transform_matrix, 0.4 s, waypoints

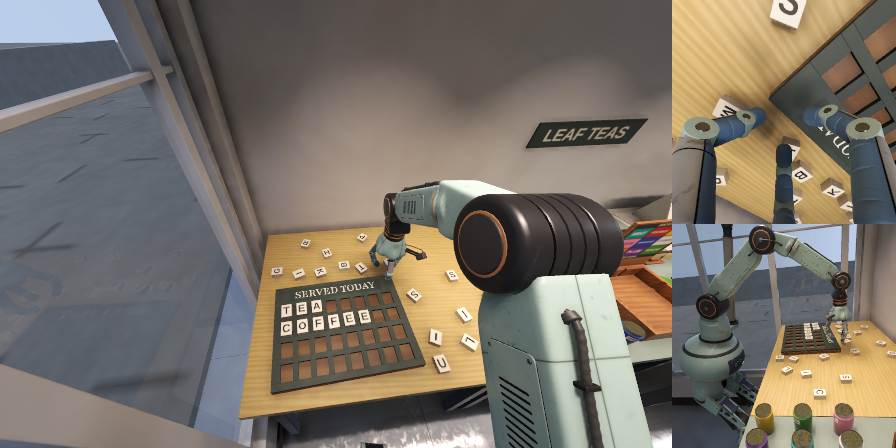R 537 110 71, 0 1 -100, -54 84 1, 42, tips 0 -29 146, 25 15 146, -25 15 146. Base. Camera 62 220 671, 74 9 -66, 12 -99 0
matrix: -0.841 -0.541 -0.001 0.537 -0.541 0.841 0.006 0.110 -0.002 0.006 -1.000 0.071; gripper: 0.042; thumb: 0.000 -0.029 0.146; index: 0.025 0.015 0.146; middle: -0.025 0.015 0.146
base: 0.000 0.000 0.000

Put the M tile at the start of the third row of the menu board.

matrix: -0.889 -0.458 0.005 0.604 -0.458 0.889 0.001 0.085 -0.005 -0.001 -1.000 0.051; index: 0.026 0.015 0.146; middle: -0.026 0.015 0.146
